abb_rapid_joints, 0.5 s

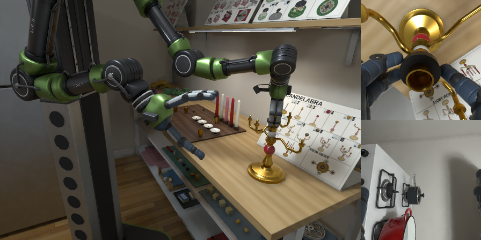R joints 10 -36 141 -1 -63 0, 437 -286 342, 97 -18 -14, 14 -2 99, 126, tips 0 -75 146, 12 74 147, -12 74 147. L joints -19 34 68 -40 -107 -87, 642 101 233, 1 -1 -100, 9 100 -1, 44, tips 0 31 146, 12 -30 147, -12 -29 147. Torso joints 816. Base. Camera 504 -754 535, -23 90 -36, 97 25 0
T_ROB_R: MoveAbsJ [10.0,-36.3,141.0,-0.5,-62.6,0.4], vmax, fine, tool0;
T_ROB_R: g_MoveTo 126.1;
T_ROB_R: Set_thumb [0.0,-74.9,145.6];
T_ROB_R: Set_index [11.5,73.7,146.7];
T_ROB_R: Set_middle [-11.5,73.7,146.7];
T_ROB_L: MoveAbsJ [-18.7,33.5,68.0,-40.2,-106.7,-86.6], vmax, fine, tool0;
T_ROB_L: g_MoveTo 43.9;
T_ROB_L: Set_thumb [0.0,31.4,146.0];
T_ROB_L: Set_index [11.5,-29.7,146.5];
T_ROB_L: Set_middle [-11.5,-29.5,146.8];
Set_torso [815.9];
Set_base [0.0,0.0,0.0];

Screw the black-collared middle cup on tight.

T_ROB_R: MoveAbsJ [10.2,-36.4,141.1,-0.3,-62.5,0.3], vmax, fine, tool0;
T_ROB_R: Set_thumb [0.0,-74.8,145.6];
T_ROB_R: Set_index [11.5,73.6,146.8];
T_ROB_R: Set_middle [-11.5,73.6,146.8];
T_ROB_L: MoveAbsJ [-17.0,23.1,85.0,-27.6,-79.1,-135.6], vmax, fine, tool0;
T_ROB_L: g_MoveTo 25.6;
T_ROB_L: Set_thumb [0.0,19.7,143.3];
T_ROB_L: Set_index [11.5,-20.9,145.1];
T_ROB_L: Set_middle [-11.5,-20.2,145.5];
